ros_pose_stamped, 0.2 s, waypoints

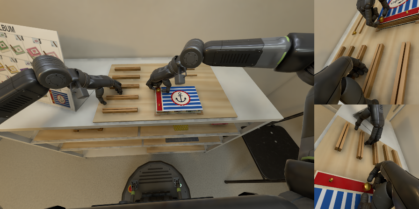R 478 -32 894, 0 0 -100, 34 94 0, 16, tips 17 25 107, 17 68 107, 6 43 74, -10 41 64, -22 39 57. L 460 187 883, 1 0 -100, -70 71 -1, 69, tips 15 -5 124, 21 -88 125, 5 -89 125, -13 -89 122, -27 -92 108. Base. Head -3 47. Camera 141 -4 1269, 57 -4 -82, -5 -100 1
right_pose: {position: {x: 0.4777, y: -0.0322, z: 0.8938}, orientation: {x: 0.172, y: 0.985, z: -0.002, w: 0.003}}
right_gripper: {position: 0.0158}
right_thumb: {thumb_x: 0.0168, thumb_y: 0.0250, thumb_z: 0.1065}
right_index: {index_x: 0.0172, index_y: 0.0682, index_z: 0.1072}
right_middle: {middle_x: 0.0065, middle_y: 0.0433, middle_z: 0.0740}
right_ring: {ring_x: -0.0102, ring_y: 0.0412, ring_z: 0.0640}
right_little: {little_x: -0.0216, little_y: 0.0389, little_z: 0.0574}
left_pose: {position: {x: 0.4605, y: 0.1869, z: 0.8828}, orientation: {x: -0.379, y: 0.925, z: -0.002, w: 0.002}}
left_gripper: {position: 0.0685}
left_thumb: {thumb_x: 0.0148, thumb_y: -0.0050, thumb_z: 0.1240}
left_index: {index_x: 0.0205, index_y: -0.0884, index_z: 0.1254}
left_middle: {middle_x: 0.0046, middle_y: -0.0887, middle_z: 0.1247}
left_ring: {ring_x: -0.0126, ring_y: -0.0895, ring_z: 0.1219}
left_little: {little_x: -0.0274, little_y: -0.0916, little_z: 0.1084}
base: {forward: 0.0000, left: 0.0000, turn_left: 0.000}
head: {pan: -0.054, tilt: 0.821}

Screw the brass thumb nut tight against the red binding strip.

right_pose: {position: {x: 0.4779, y: -0.0308, z: 0.8936}, orientation: {x: 0.003, y: 1.000, z: -0.001, w: 0.002}}
right_thumb: {thumb_x: 0.0168, thumb_y: 0.0251, thumb_z: 0.1064}
right_index: {index_x: 0.0171, index_y: 0.0683, index_z: 0.1073}
right_middle: {middle_x: 0.0065, middle_y: 0.0433, middle_z: 0.0742}
right_ring: {ring_x: -0.0102, ring_y: 0.0408, ring_z: 0.0642}
right_little: {little_x: -0.0206, little_y: 0.0389, little_z: 0.0593}
left_pose: {position: {x: 0.4599, y: 0.1874, z: 0.8778}, orientation: {x: -0.379, y: 0.925, z: -0.001, w: 0.000}}
left_gripper: {position: 0.0688}
left_thumb: {thumb_x: 0.0158, thumb_y: -0.0057, thumb_z: 0.1242}
left_index: {index_x: 0.0206, index_y: -0.0878, index_z: 0.1254}
left_middle: {middle_x: 0.0047, middle_y: -0.0889, middle_z: 0.1250}
left_ring: {ring_x: -0.0126, ring_y: -0.0889, ring_z: 0.1218}
left_little: {little_x: -0.0275, little_y: -0.0919, little_z: 0.1085}
